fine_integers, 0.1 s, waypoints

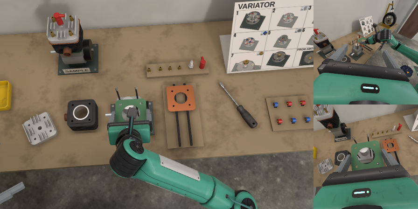R 655 -203 260, 77 0 -64, 0 -100 0, 95. L 487 63 455, 52 -80 -30, -84 -54 -1, 110. Base. Camera 349 -267 1113, 37 -2 -93, -7 -100 -1
65545,-20296,26031,28439,-44,13304,9473,48713,6277,45549,18959,-10411,13959,11000,0,0,0

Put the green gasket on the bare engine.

71133,-19165,25531,28471,-42,13213,8511,48680,6225,45576,18952,-10414,13970,11000,-37,84,4
